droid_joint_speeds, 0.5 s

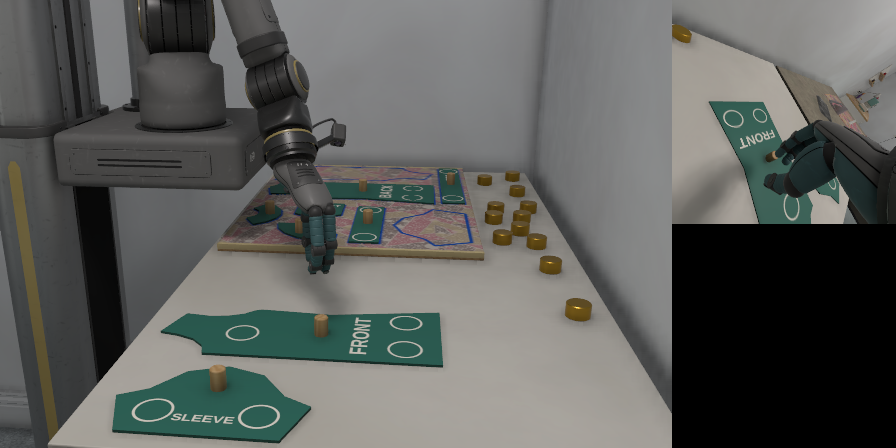R joints 72 31 24 134 43 -26 -37, 309 -294 77, 0 1 -100, 44 -90 -1, 24, tips 13 21 105, 18 58 106, 3 57 105. Torso joints 566. Base. Camera 423 -1047 365, -11 94 -31, 99 12 0

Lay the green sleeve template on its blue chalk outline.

[-0.06, 0.31, -0.46, -0.65, 0.61, 0.24, -0.37, 0.70, 0.000, 0.000, 0.000, 0.000, 0.000, 0.000, 0.000, 0.000, 0.000, -0.001, 0.000, 0.000, 0.000]
